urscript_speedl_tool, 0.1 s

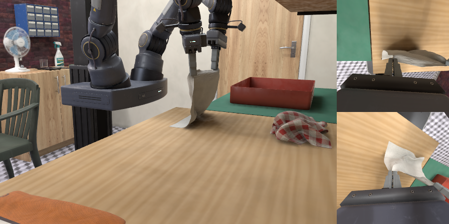R 78 93 976, 10 97 22, -4 -22 98, 2. L 171 92 1160, -8 99 -15, -44 -17 -88, 2. Base. Camera 281, 0 22 97, 100 0 0

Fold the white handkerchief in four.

speedl(in_tool([-0.128, -0.089, 0.079, 0.00, 0.00, 0.00]), a=5) # right
rq_move(255) # right
speedl(in_tool([0.152, -0.011, 0.087, 0.00, 0.00, 0.00]), a=5) # left
rq_move(255) # left
set_base([0.000, 0.000, 0.00])
